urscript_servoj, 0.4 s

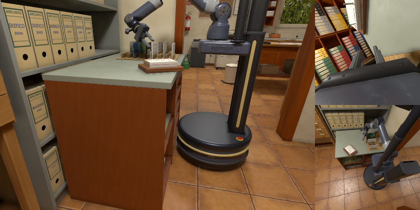R joints -19 70 54 37 99 -57, 458 279 902, -73 37 -57, 54 -19 -82, 36. Torso joints 533. Base. Camera 74 1410 968, 26 -89 -38, -96 -29 1
servoj([-0.3352, 1.2186, 0.9426, 0.6427, 1.7271, -0.9988])
rq_move(171)
set_torso([0.533])
set_base([0.000, 0.000, 0.0000])

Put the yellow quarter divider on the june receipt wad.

servoj([-0.2445, 1.1088, 0.9306, 0.3596, 1.7274, -1.1347])
set_base([0.000, 0.000, 0.0002])
